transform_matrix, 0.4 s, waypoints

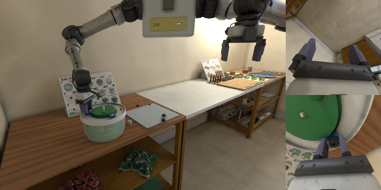R 361 -413 162, 0 0 -100, 100 -7 0, 33. L 445 270 445, 0 0 -100, 0 100 0, 94. Base. Camera 1057 28 498, -93 -17 -32, -18 98 -1
right matrix: 0.066 0.998 -0.001 0.361 0.998 -0.066 0.001 -0.413 0.001 -0.001 -1.000 0.162; gripper: 0.033
left matrix: -1.000 0.000 0.000 0.445 0.000 1.000 0.000 0.270 0.000 0.000 -1.000 0.445; gripper: 0.094
base: 0.000 0.000 0.000

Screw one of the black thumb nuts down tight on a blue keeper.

right matrix: -0.718 0.696 0.001 0.361 0.696 0.718 0.000 -0.411 -0.001 0.001 -1.000 0.163
